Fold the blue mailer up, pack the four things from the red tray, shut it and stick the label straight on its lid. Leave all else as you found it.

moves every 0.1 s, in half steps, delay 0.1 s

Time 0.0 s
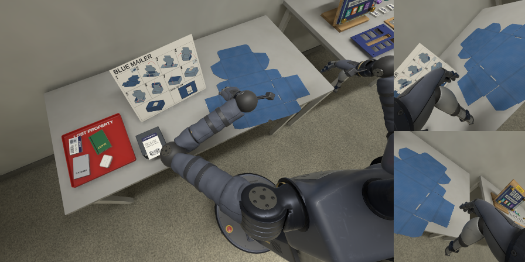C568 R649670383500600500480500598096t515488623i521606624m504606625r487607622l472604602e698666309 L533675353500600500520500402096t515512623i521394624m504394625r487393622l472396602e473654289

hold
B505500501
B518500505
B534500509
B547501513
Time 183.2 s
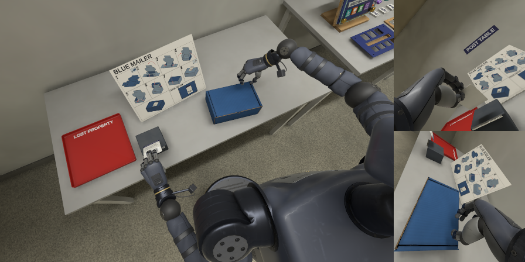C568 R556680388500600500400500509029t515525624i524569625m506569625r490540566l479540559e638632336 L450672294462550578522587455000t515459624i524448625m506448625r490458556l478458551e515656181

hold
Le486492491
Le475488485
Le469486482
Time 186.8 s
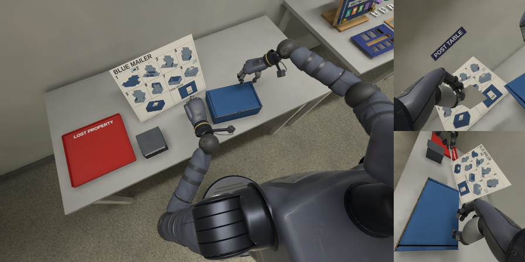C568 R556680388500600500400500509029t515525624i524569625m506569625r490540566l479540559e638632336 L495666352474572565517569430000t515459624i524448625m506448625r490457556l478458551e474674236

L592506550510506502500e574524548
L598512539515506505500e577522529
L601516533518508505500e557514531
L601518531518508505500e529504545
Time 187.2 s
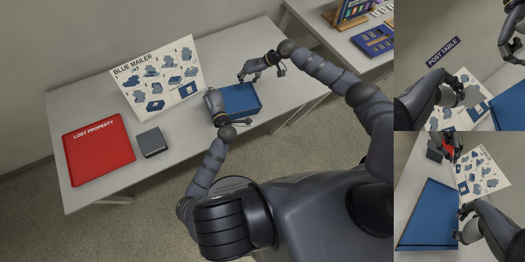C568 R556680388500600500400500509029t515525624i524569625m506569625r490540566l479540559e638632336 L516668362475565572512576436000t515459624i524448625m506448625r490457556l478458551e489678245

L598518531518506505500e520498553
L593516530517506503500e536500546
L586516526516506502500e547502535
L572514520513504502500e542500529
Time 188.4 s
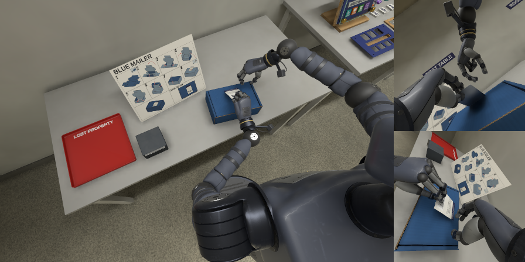C568 R556680388500600500400500509029t515525624i524569625m506569625r490540566l479540559e638632336 L544684367477550584505586450000t515459624i524448625m506448625r490457556l478458551e501678255

R493502498 L505536485
R466506494 L503528489
R437516489 L502520493
R421528484
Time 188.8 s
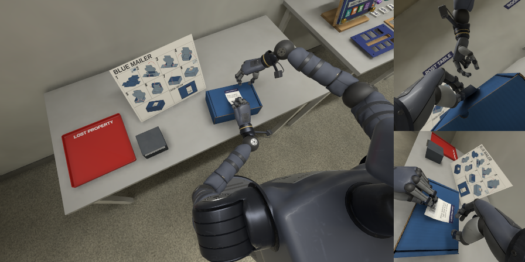C568 R547682386500600500400500509029t515525624i524569625m506569625r490540566l479540559e633633336 L545691365477550584505586450000t515459624i524448625m506448625r490457556l478458551e501679254

R428540483
R456548486
R486550491
R502544496 L500500500
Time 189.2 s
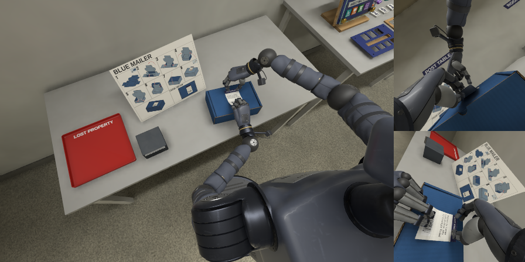C568 R539691384500600500400500509029t515525624i524569625m506569625r490540567l479540559e625637336 L545691365478550584506586450000t515459624i524448625m506448625r490457556l478458551e501679253

R501532499
R500518500
hold
Rt499500500i500501500
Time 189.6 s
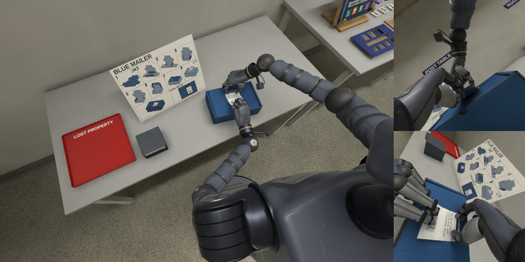C568 R540694384500600500400500509029t516524624i524568625m506569625r490540567l479540559e624639335 L545691364477550584505586450000t515459624i524448625m506448625r490457556l478458551e501679254

Rm500501501
Rt499501500 Lt500494498i499503499m500504498
Lt500498499i500501499m500501499
Ri500502501 Lt500501500i500499500m500499500
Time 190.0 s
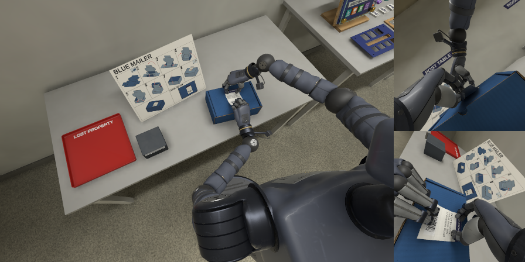C568 R539694384500600500400500509030t515524625i524569625m506568625r490540567l479540559e624639335 L545691364477550584505586450000t515460624i524447624m507448625r490457556l478458551e501679254

Lt500502500i500498500m500498500
Rm500502501 Lt500503500i500496500m500497500
Lt500504500i500495500m500495500
Lt500510500i500492500m500490500r500502504l500502503
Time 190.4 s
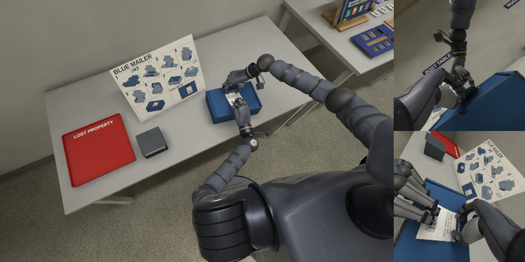C568 R539694384499600500400499509030t515524625i523569626m506568625r490540567l479540559e624639335 L545691364477550584505586450004t515463624i524444624m507445625r490457556l478458551e501679253

Ri501502500m501503501 Lt500511500i500493501r500501503l501503505
Rt499502499 Lt499509500r500502506l500501503
Lt499506500r500501504l501501505
hold
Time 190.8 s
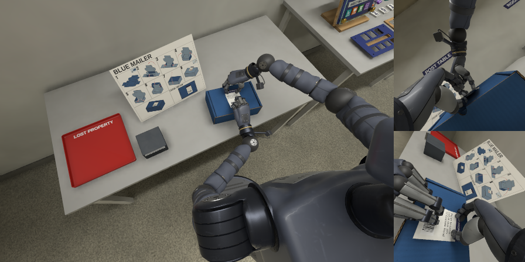C568 R540694384499600500400499509029t515525624i524569625m507569625r490540567l479540559e625639335 L545691365477550584505586450022t516473624i524437625m507436625r490460562l478460556e501679254

Rm500503502 Lr500500502l501501504
Rt499500501 Lt499501501r500500502
Lr500500502
Rm500504502 Lt499500501r500500502
Rt500499500i499500500
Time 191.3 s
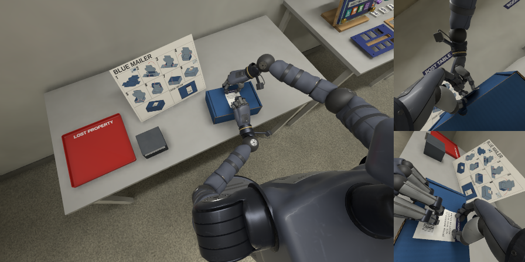C568 R539694384499600501400499509028t514526624i524570626m507569625r490540567l479540559e625639335 L545691364477550584505586450022t515474624i524437625m507436625r490460565l479461559e501679254

Rt500498500i499499500 Lt499500500
Lt499499500
Ri500499500 L498502504
Rm500505502
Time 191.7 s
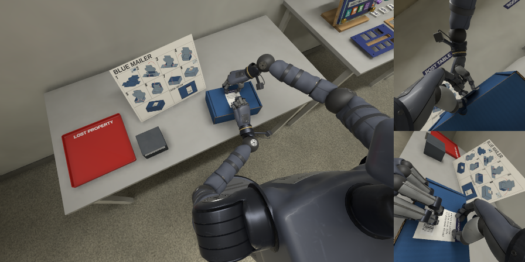C568 R539694384499600501400499509028t514526624i523570626m506568625r490540567l479540559e625639335 L545691364478550584505586450021t515473625i524437625m507436625r490460566l479461560e501679254

Rt500498501i500499500 Lt500499500
hold
Rt501497501
Rt501496500 L499500499
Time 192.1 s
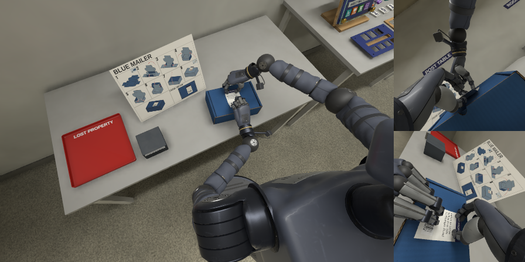C568 R539694384499600501400499509028t514526625i523569626m506569625r490540567l479540559e624639335 L545691365477550584505586450020t515472625i524437625m507436625r490460566l479461560e501679254

Rm500505501 L502498493
Rm500506501 L505496485
L506494478t499499499
Ri500501500 L509492469e495502483
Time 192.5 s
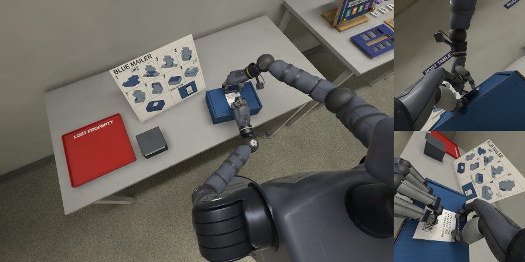C568 R539694384499600500400499509031t517523624i524568625m506570625r490540567l479540559e624639335 L545691363477550584505586450021t515473625i524437625m507436625r490460566l479461560e501679252

L514492462t500498499
Rt498499500m500503502 L512496458t500499500
Rt499503500i500499500m500500501r500500499 L514496454
R501504501t499508498i500496499m500497499r500500497l500500498 L501494446
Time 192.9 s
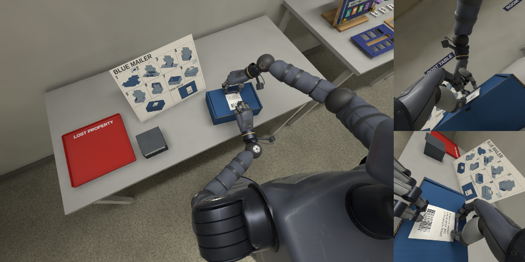C568 R539694384499600500400499509032t516523624i523569625m506571625r490540566l479540559e624639335 L547689354478550584505586450019t515471624i524437625m507436625r490460566l479461560e500680245

R503492500t500512498i500494499m500495499e506488506 L480488442
R505486487t500509498i500496499r500500497l501500497 L452482447
R509486466t499494502i500504501m500501501r500500502l500500501 L423480457e426486457
R511504459t499491502r500500502 L406482465e413480461
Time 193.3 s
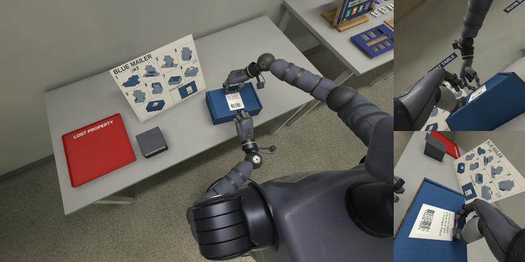C568 R540692382500600500400500509017t516533622i523564624m506567624r490540563l479540557e628638335 L541686343478550584506586450019t515470624i524437625m507436625r490460566l479461560e490678235

R506518478 L402482469e413474461
R500520494r500500501l500500501 L406482474e419468461
L410484475e423464466
R501502501 L421486478e434464472
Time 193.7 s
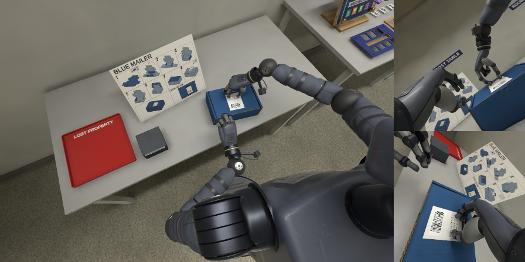C568 R541694378500600500400499509029t515524624i523569625m506568625r490540566l478540559e630639334 L521682337478550584505586450019t515470624i524437625m507436625r490460566l479461560e472672227

R501490501 L438490482e448468478
R505486487 L459492489
R511490465
R512504461
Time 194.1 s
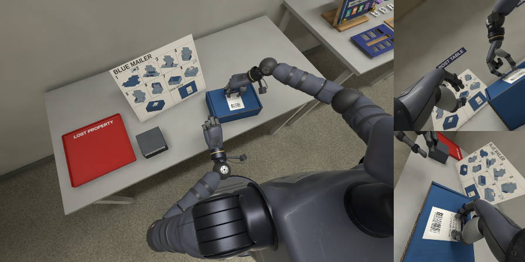C568 R542692376500600500400500509030t515524625i523569626m506569625r490540566l478540559e633639333 L509680333478550584506586450019t515470624i524437625m507436625r490460566l479461560e464667224

R508518479
R502522496
L499502501
R500502500
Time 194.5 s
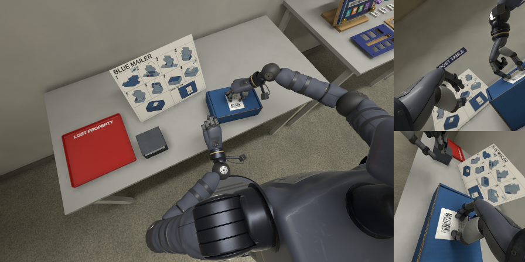C568 R543694372500600500400499509030t515523625i523569625m506568625r490540566l478540559e635640332 L509680333478550584505586450019t515470624i524437625m507436625r490460566l479461560e464667224

R500490500
R505486487
R509488466
R511504459
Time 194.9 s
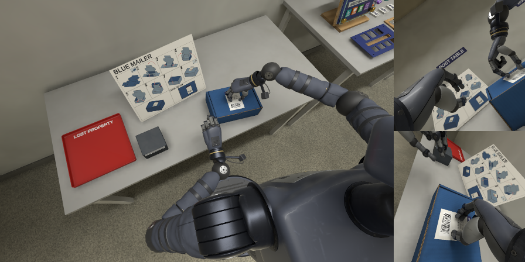C568 R543693370500600500400500509030t515524625i523569626m506569625r490540566l478540559e637640331 L509680333478550584506586450019t515470624i524437625m507436625r490460566l479461560e464667224

R506518478
R503522494
hold
R501502501
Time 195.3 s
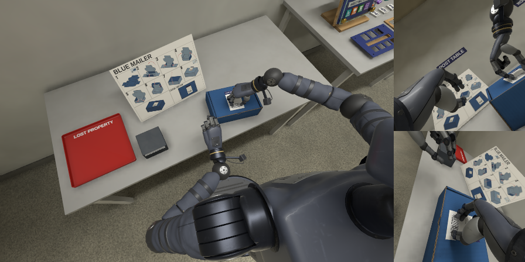C568 R544694366499600500400499509030t515524625i523569625m506569625r490540566l478540559e639641330 L509680333478550584506586450019t515470624i524437625m507436625r490460566l479461560e464667224

R501488501
R500468500
R500450500
R500456500
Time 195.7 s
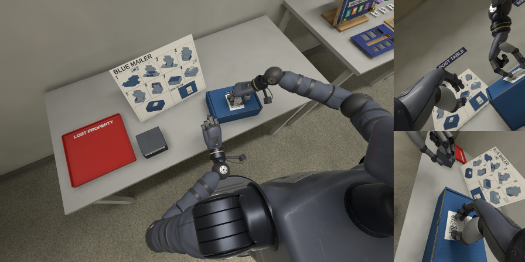C568 R545689366500600500400500509030t515524625i523569626m506569626r490540566l478540559e640639331 L509680333478550584506586450019t515470624i524437625m507436625r490460566l479461560e464667224

R500478500
hold
hold
R532486511t500497500i500504500m500504500e525484501 Lt500504500i500495500m500495500
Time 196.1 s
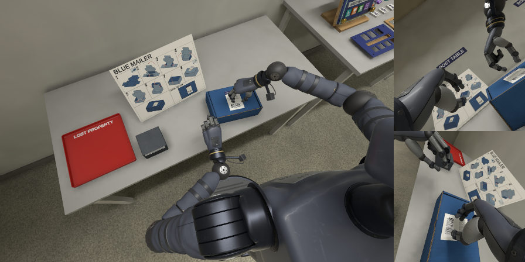C568 R545686366500600500400500509030t515524625i523569626m506569626r490540566l478540559e640638332 L509680333478550584506586450019t515470624i524437625m507436625r490460566l479461560e464667224

R567474519t500488500i500512500m500512500 Lt500513500i500487500m500487500
R591466526t500480500i500519500m500519500 Lt500520500i500479500m500480500
R597468526t500475500i500523500m500524500 Lt500525500i500476500m500477500
R594468526t500477499i500521499m500525499 Lt500526500i500475500m500475500
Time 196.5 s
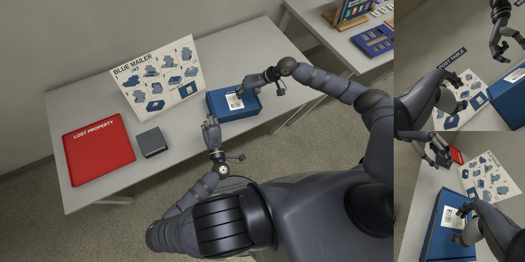C568 R559681370500600500400500509061t515509625i524585626m506585626r490540566l478540559e653633329 L509680333478550584506586450052t515486625i524419626m507419625r490460566l479461560e464667224

R586470523t500483498i500513499m500517499 Lt500521499i500482500m500478500
R570474519 Lt500513498
R553480515i500505499 Li500495499
R531490509
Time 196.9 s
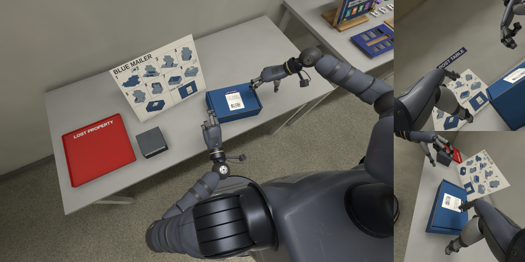C568 R576675374500600500400500509096t515488623i524603625m506606625r490540566l478540559e662629325 L509680333478550584506586450096t515511623i524398626m507394626r490460566l479461560e464667224

hold
hold
hold
hold
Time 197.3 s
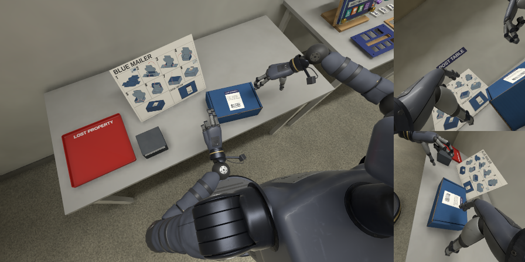C568 R578674375500600500400500509096t515488623i524606624m506606625r490540566l478540559e663629325 L509680333478550584506586450096t515513623i524394624m507394625r490460566l479461560e464667224

hold
L500500497
hold
hold
hold
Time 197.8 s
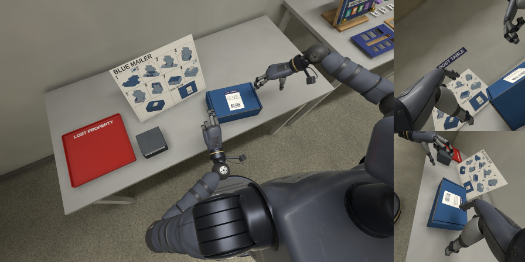C568 R578674375500600500400500509096t515488623i524606624m506606625r490540566l478540559e663629325 L509680333478550584506586450096t515513623i524394624m507394625r490460566l479461560e464667223

hold
hold
hold
hold
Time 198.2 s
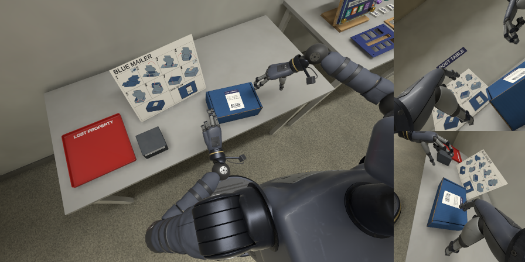C568 R578674375500600500400500509096t515488623i524606624m506606625r490540566l478540559e663629325 L509680333478550584506586450096t515513623i524394624m507394625r490460566l479461560e464667223

hold
hold
hold
hold
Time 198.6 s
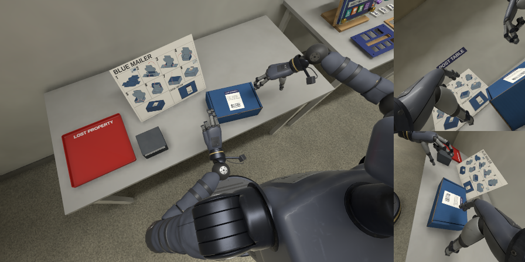C568 R578674375500600500400500509096t515488623i524606624m506606625r490540566l478540559e663629325 L509680333478550584506586450096t515513623i524394624m507394625r490460566l479461560e464667224

done
